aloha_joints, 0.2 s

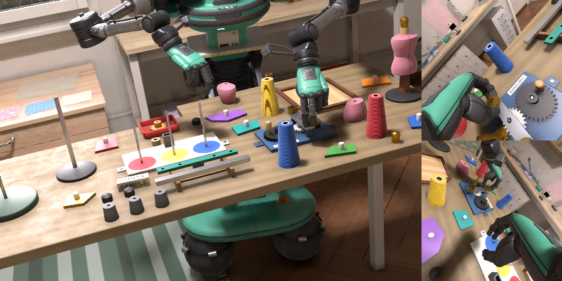R joints 75 58 -64 108 80 -62 2, 518 -134 140, 0 0 -100, 71 71 0, 30, tips 15 24 125, 24 69 125, 6 69 126, -10 40 66, -22 39 60. L joints 86 30 -85 73 56 -57 44, 663 131 61, -1 -1 -100, -99 12 1, 20, tips 16 -30 123, 24 -66 125, 6 -65 125, -9 -40 58, -21 -40 53. Torso joints 225. Camera 2001 -187 671, -91 4 -42, 11 98 -14
[1.497, 0.529, -1.488, 1.278, 0.970, -1.001, 0.771, 0.21, 0.016, -0.030, 0.123, 0.024, -0.066, 0.125, 0.006, -0.065, 0.125, -0.009, -0.040, 0.058, -0.021, -0.040, 0.053, 1.307, 1.009, -1.125, 1.886, 1.389, -1.075, 0.037, 0.31, 0.015, 0.024, 0.125, 0.024, 0.069, 0.125, 0.006, 0.069, 0.126, -0.010, 0.040, 0.066, -0.022, 0.039, 0.060, 0.225]

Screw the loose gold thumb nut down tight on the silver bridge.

[1.497, 0.560, -1.467, 1.211, 1.288, -0.865, 0.192, 0.06, 0.017, -0.049, 0.117, 0.022, -0.055, 0.121, 0.006, -0.055, 0.121, -0.010, -0.041, 0.057, -0.021, -0.041, 0.052, 1.308, 1.012, -1.124, 1.891, 1.390, -1.076, 0.039, 0.31, 0.015, 0.024, 0.124, 0.024, 0.069, 0.125, 0.006, 0.069, 0.126, -0.010, 0.040, 0.066, -0.021, 0.039, 0.060, 0.224]
